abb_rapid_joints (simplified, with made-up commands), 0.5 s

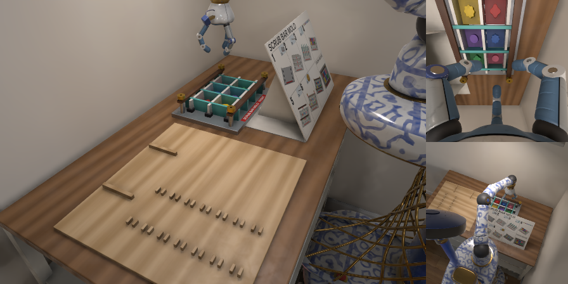R joints -26 56 -51 69 43 72 5, 639 -1 178, 1 0 -100, 87 -48 1, 58, tips 0 -37 138, 32 19 139, -32 18 139. Torso joints 574. Base. Camera 173 880 522, 40 -71 -59, -88 -48 -2
MoveAbsJ [-26.0,56.5,-50.9,69.5,43.0,72.0,5.3], v10, fine, tool0;
g_MoveTo 58.2;
Set_thumb [0.0,-36.9,138.4];
Set_index [32.4,18.6,139.0];
Set_middle [-32.3,18.3,139.3];
Set_torso [573.9];
Set_base [0.0,0.0,0.0];

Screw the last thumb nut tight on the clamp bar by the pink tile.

MoveAbsJ [-28.0,55.5,-51.5,70.6,42.6,72.6,6.3], v40, fine, tool0;
g_MoveTo 59.3;
Set_thumb [0.0,-38.0,139.1];
Set_index [32.7,18.7,139.1];
Set_middle [-32.5,18.4,139.4];
Set_base [0.0,0.1,0.0];
